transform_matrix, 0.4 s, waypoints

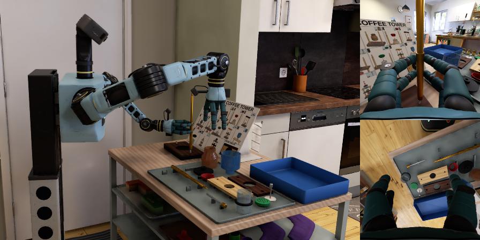R 524 -231 1141, 0 0 -100, 0 100 0, 112, tips 19 -66 131, 19 66 131, -19 66 131, -19 -66 131. L 547 309 980, 94 -34 1, -34 -94 -1, 10, tips 19 13 130, 19 -13 131, -19 -13 130, -19 13 130. Base. Camera 126 -1712 1509, 17 96 -23, 98 -17 3
right matrix: -1.000 0.000 -0.002 0.524 0.000 1.000 -0.001 -0.231 0.002 -0.001 -1.000 1.141; gripper: 0.112; thumb: 0.019 -0.066 0.131; index: 0.019 0.066 0.131; middle: -0.019 0.066 0.131; ring: -0.019 -0.066 0.131
left matrix: -0.007 -0.343 0.939 0.547 -0.004 -0.939 -0.343 0.309 1.000 -0.006 0.005 0.980; gripper: 0.010; thumb: 0.019 0.013 0.130; index: 0.019 -0.013 0.131; middle: -0.019 -0.013 0.130; ring: -0.019 0.013 0.130
base: 0.000 0.000 0.000

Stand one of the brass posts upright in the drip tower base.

right matrix: -1.000 0.000 -0.001 0.524 0.000 1.000 -0.001 -0.231 0.001 -0.001 -1.000 1.141
left matrix: 0.003 -0.346 0.938 0.546 -0.001 -0.938 -0.346 0.311 1.000 0.000 -0.003 0.974; gripper: 0.001; thumb: 0.019 -0.002 0.123; index: 0.019 0.013 0.117; middle: -0.019 0.010 0.118; ring: -0.019 -0.009 0.119
